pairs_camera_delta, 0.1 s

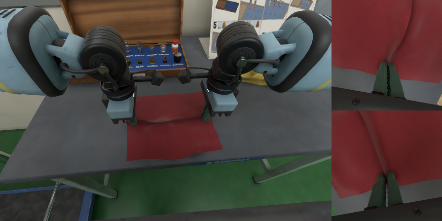R 119 15 416, -5 61 79, -7 -79 60, 5. L -93 30 405, 5 61 79, 7 79 -61, 2. Base. Head -4 53. Camera 355, 0 -60 -80

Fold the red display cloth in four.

R: position x=+0 y=-4 z=-3 rotation rx=+0.5 ry=-0.4 rz=+0.3 grip=+2 | L: position x=+0 y=-4 z=-3 rotation rx=+0.2 ry=+0.0 rz=+0.0 grip=-2 | base forward=+0 left=+0 turn_left=+0.0
